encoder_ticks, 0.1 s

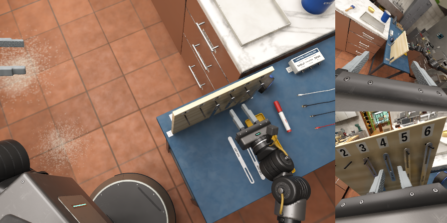R joints 49 28 -52 84 -37 8 -131, 636 -29 225, 33 91 -26, 94 -35 0, 34. L joints 121 133 -73 136 -64 40 -68, 264 477 444, 77 -51 -38, -36 -84 41, 110. Torso joints 875. Base. Camera 295 -36 1122, 19 19 -96, 70 -71 0
2605,2368,1452,3009,1632,2135,554,34,3422,3557,1217,3591,1324,2499,1276,110,875,0,0,2048

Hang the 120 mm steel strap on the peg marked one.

2601,2368,1452,3018,1634,2129,556,34,3422,3556,1217,3592,1324,2498,1276,110,875,0,0,2048
